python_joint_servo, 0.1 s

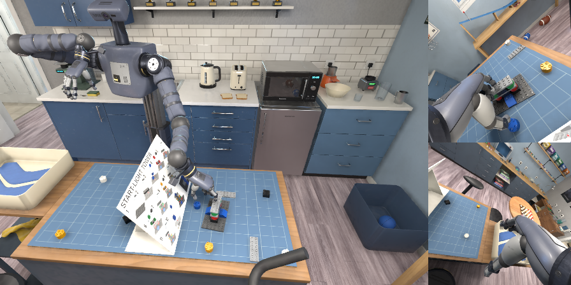R joints 112 16 -79 126 82 -104 107, 371 8 448, 0 0 -100, 100 0 0, 96, tips 15 -12 123, 21 106 124, 4 106 125, -13 107 122, -28 104 102. L joints 26 31 15 65 -16 -87 72, 482 647 101, 1 2 -100, 17 -99 -2, 45, tips 13 -6 121, 15 -88 121, 7 -44 75, -10 -41 66, -21 -40 59. Torso joints 904. Base. Camera 1028 910 819, -76 -30 -57, -36 93 -1
right.servo_j([1.953, 0.285, -1.380, 2.197, 1.429, -1.809, 1.871])
right.gripper.move(0.096)
right.move_thumb(0.015, -0.012, 0.123)
right.move_index(0.021, 0.106, 0.124)
right.move_middle(0.004, 0.106, 0.125)
right.move_ring(-0.013, 0.107, 0.122)
right.move_little(-0.028, 0.104, 0.102)
left.servo_j([0.445, 0.543, 0.269, 1.133, -0.284, -1.520, 1.264])
left.gripper.move(0.045)
left.move_thumb(0.013, -0.006, 0.121)
left.move_index(0.015, -0.088, 0.121)
left.move_middle(0.007, -0.044, 0.075)
left.move_ring(-0.010, -0.041, 0.066)
left.move_little(-0.021, -0.040, 0.059)
torso.move(0.904)
base.move(0.000, 0.000, 0.000)

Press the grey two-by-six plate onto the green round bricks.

right.servo_j([1.951, 0.264, -1.389, 2.169, 1.421, -1.806, 1.861])
left.servo_j([0.457, 0.533, 0.265, 1.042, -0.279, -1.459, 1.281])
left.move_thumb(0.014, -0.006, 0.122)
left.move_index(0.015, -0.087, 0.122)
left.move_middle(0.007, -0.044, 0.074)
left.move_little(-0.022, -0.040, 0.058)
torso.move(0.903)
